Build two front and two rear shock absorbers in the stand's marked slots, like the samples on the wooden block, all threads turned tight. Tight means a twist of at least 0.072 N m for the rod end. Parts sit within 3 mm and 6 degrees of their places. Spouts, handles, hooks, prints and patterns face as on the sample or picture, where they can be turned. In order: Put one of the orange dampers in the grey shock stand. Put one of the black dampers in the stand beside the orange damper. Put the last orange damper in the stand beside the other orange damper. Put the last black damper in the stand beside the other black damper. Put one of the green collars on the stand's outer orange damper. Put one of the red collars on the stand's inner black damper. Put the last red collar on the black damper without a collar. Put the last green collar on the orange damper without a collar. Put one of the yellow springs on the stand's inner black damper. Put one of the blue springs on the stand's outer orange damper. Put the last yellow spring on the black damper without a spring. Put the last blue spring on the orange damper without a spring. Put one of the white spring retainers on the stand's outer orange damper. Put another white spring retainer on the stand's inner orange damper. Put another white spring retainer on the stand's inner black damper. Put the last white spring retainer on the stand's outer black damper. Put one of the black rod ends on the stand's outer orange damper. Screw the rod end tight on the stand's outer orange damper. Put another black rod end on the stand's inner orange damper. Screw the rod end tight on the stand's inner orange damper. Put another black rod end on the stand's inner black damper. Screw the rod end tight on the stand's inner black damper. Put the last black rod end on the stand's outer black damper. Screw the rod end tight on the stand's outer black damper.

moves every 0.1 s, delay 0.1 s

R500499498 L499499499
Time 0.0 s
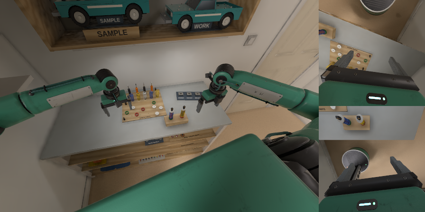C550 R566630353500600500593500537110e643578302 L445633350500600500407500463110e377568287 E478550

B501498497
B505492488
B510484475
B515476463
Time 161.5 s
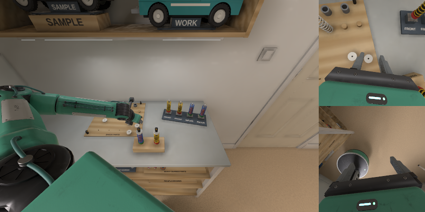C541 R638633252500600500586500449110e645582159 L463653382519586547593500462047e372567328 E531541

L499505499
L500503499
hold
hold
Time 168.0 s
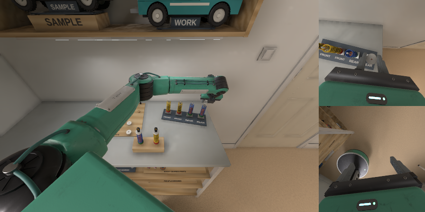C541 R637633251500600500586500449110e644581159 L575626403506587549599500488032e480571358 E531541

L499504499
L498504500
L498505499
L498505499
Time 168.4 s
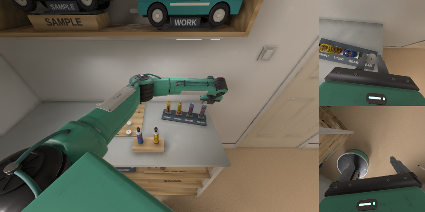C541 R637633251500600500586500449110e644581159 L575628403506587549599500488032e480572358 E531541

L499505499
L499504500
L498504500
L498504500
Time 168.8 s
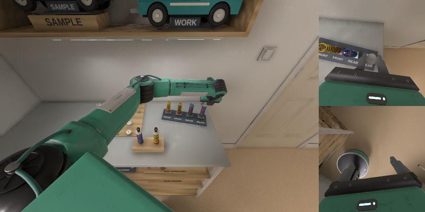C541 R637633251500600500586500449110e644581159 L575630402506587549599500488032e480573358 E531541

L498504500
L499504499
L499503499
hold
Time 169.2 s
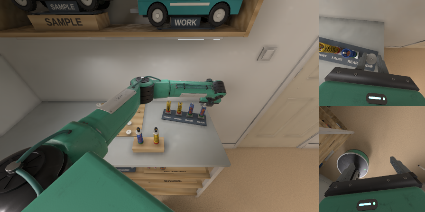C541 R637633251500600500586500449110e644581159 L575632402506587549599500488032e480574358 E531541

hold
L499501500500500500516
hold
hold
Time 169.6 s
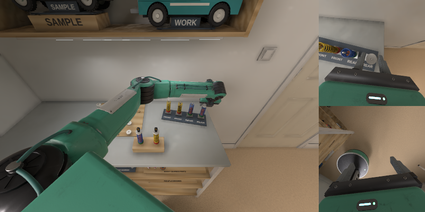C541 R637633251500600500586500449110e644582159 L575633403506587550599501488048e481574358 E531541

hold
L498498499
hold
hold
hold
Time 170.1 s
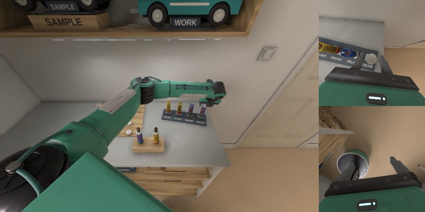C541 R637633251500600500586500449110e644581159 L575633402506587550599501488048e481574358 E531541

L497493496
L494488493e495493502
L486485490e487491505
L476488489e478492508
L461497491
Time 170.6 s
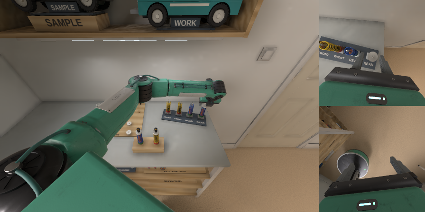C541 R637634251500600500586500449110e644582159 L571629399506587550599500488048e474572360 E531541

L449505494
L440509495
L436512495
L434512494
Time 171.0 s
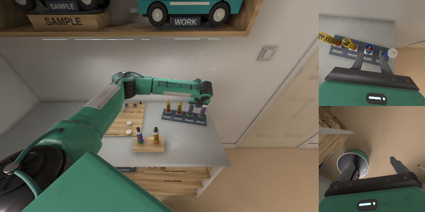C541 R637633251500600500586500449110e644581159 L551630397506586550599500488048e451572364 E531541

L434512494
L434512494e439500493
L434513494e439499489
L434512494e440499485
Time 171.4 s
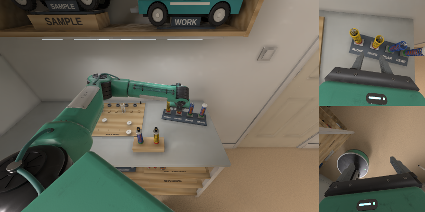C541 R638633251500600500586500449110e644581159 L523636394506586550599500487048e425573361 E531541

L435512494e441500481
L435511495e444497478
L435512494
L435511494
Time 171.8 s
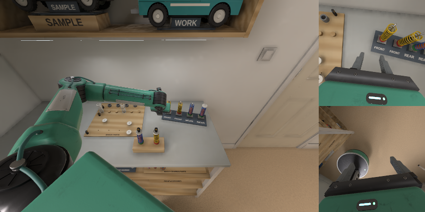C541 R638633251500600500586500449110e644582159 L496641392506587550599500488048e400572351 E531541

L436512494
L436512495
L437511494
L442510494
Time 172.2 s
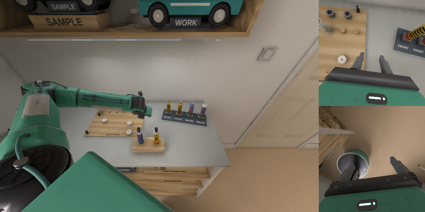C541 R638633252500600500586500449110e645582159 L469647390506587550599500488048e379569336 E531541

L449509495
L462510497
L474510498
L486510498500500500500
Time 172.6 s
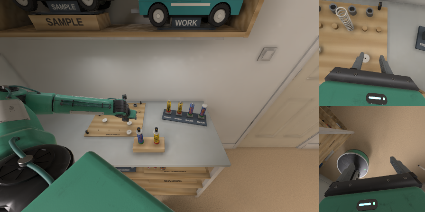C541 R638633252500600500586500449110e645582159 L450651388506587549599500487048e369566325 E531541

L494508499
L498505499
L500502499
hold
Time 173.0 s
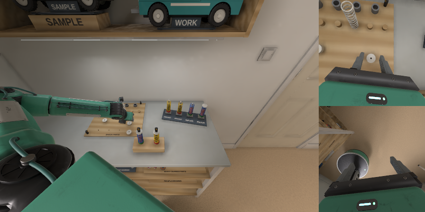C541 R638633252500600499586500449110e645582159 L448654388506587549599500488048e369566325 E531541

hold
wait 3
L501500499
hold
hold
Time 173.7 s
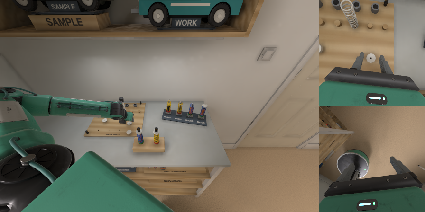C541 R638633252500600500586500449110e645582159 L448655388506587549599500487048e369566325 E531541

hold
L500505499
L500512500
L500515500
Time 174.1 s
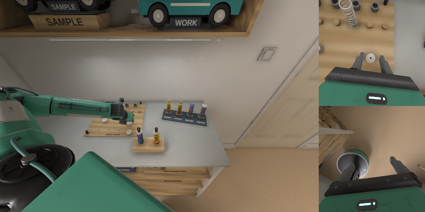C541 R638633252500600500586500449110e645582159 L448657388506587549599500488048e370567326 E531541

L500514500
L500509499
L499504499
hold
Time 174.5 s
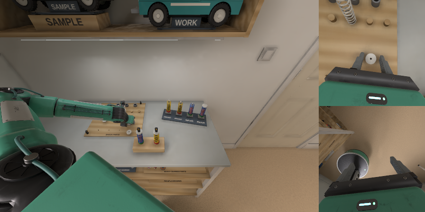C541 R638633252500600500586500449110e645582159 L448662388506587549599500488048e371568327 E531541

hold
L500499500500500500460
L500499500500500500460
L500499499500500500461
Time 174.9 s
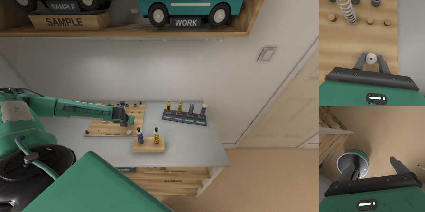C541 R638633252500600499586500449110e645582159 L448662388506587549599500488032e371568327 E531541

L500499499
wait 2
L500492500
L503485500
L513481501
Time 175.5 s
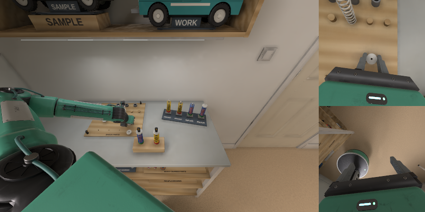C541 R638633252500600499586500449110e645582159 L448660388506587549599500488031e371567327 E531541

L525480503
L539476506e520502523
L548472508
L553468509
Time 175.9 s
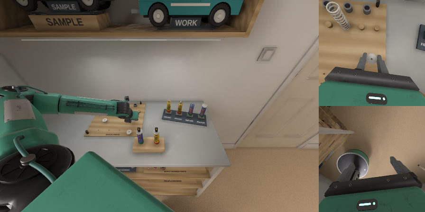C541 R638633252500600499586500449110e645582159 L461651390506587549599500487031e378568335 E531541

L555468508
L556468508
L557470509e545499532
L558472509e549496531
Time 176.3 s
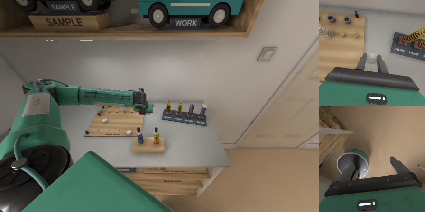C541 R638633252500600499586500449110e645582159 L484638394506587549599500488031e395569348 E531541

L559475509e554496529
L560479509e554498525
L561481509501500499500e558499522
L562485510e561497519
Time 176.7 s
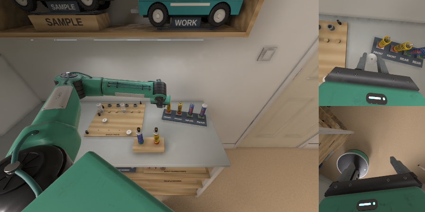C541 R638634252500600499586500449110e644582159 L509629399506587549599500488031e418568359 E531541

L562488510e563498515
L561489510
L560492509
L554493508
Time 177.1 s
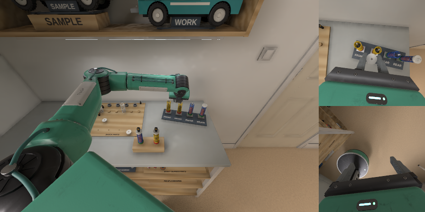C541 R638633251500600500586500449110e644582159 L536623403506587549599500488031e443567364 E531541

L546494507
L533498506
L521503504
L510506502
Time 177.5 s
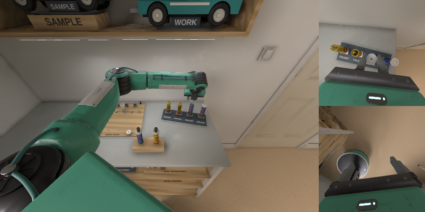C541 R637633251500600500586500449110e644581159 L554622406506587550599500488031e459567363 E531541

L503506500
L500505500
hold
hold
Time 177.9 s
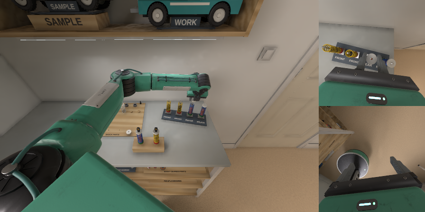C541 R637633251500600500586500449110e644581159 L556624406506586550599500488031e461569363 E531541

hold
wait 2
L497500500
hold
L497499500
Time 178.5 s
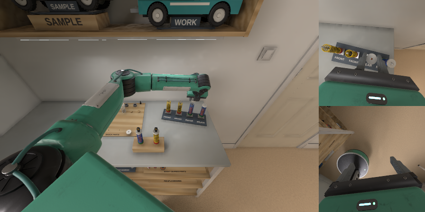C541 R637633251500600500586500449110e644581159 L556625406506586550599500488031e460569363 E531541

hold
hold
L499500499
L499502499
